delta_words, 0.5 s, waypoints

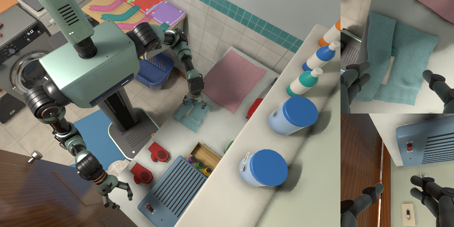R -208 939 -44, 49 64 -59, 76 0 64, 45, tips 0 -32 145, 12 31 146, -12 30 146. L 149 1102 491, 8 100 -4, 92 -9 -37, 90, tips 0 53 146, 12 -54 147, -12 -54 147. Base. Camera 2033, 0 93 37, 100 0 0

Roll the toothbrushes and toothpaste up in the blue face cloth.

R right 0 tipaway 0 open 1t500500500i500500500m500501500 L left 4 down 10 away 6 tipaway 3 ccw 12 tipleft 13 close 18t500490500i500509500m500509500 B500500500
